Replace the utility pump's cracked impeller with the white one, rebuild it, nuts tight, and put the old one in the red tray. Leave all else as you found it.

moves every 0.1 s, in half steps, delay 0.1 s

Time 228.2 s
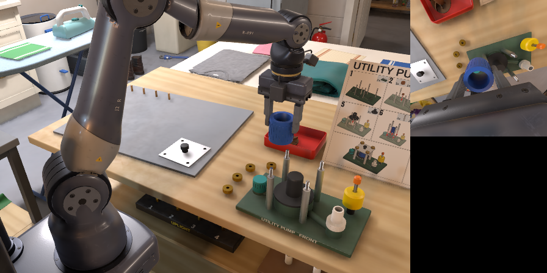C532 R542613441501600500583499444058e469528408

R528504417
R518524445
R509542473
R502548489
R500540497
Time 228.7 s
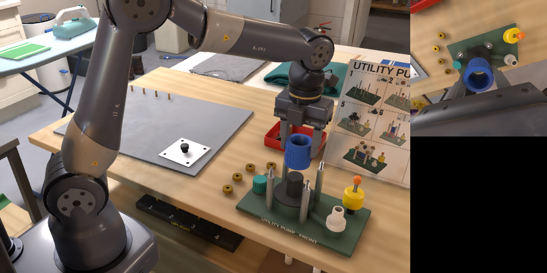C532 R547620425501600500583499444058e472529402

R497522500
R497504500
hold
hold
hold
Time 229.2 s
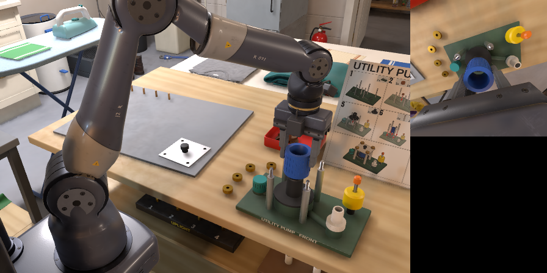C532 R547624425501600500583499444058e474530403

hold
hold
hold
hold
R499496501
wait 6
R497500497
R494504497
R494506497
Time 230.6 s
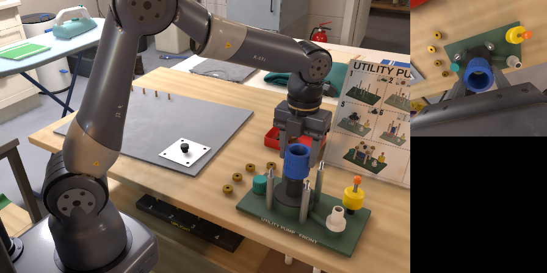C532 R547625425501600499583499444058e474530403

R497506497
R499510499
R497514500
R497522500
R499528499
